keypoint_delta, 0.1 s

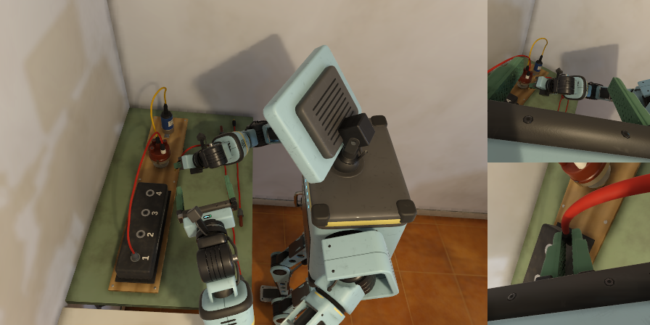R -156 1082 857, -67 68 30, 71 45 54, 10. L -37 733 516, -19 7 98, 96 -20 20, 110. Base. Camera 1266, 7 77 63, 100 -9 0

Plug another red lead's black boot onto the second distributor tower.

R460490529536517539524500529 L500500500501499500501499500
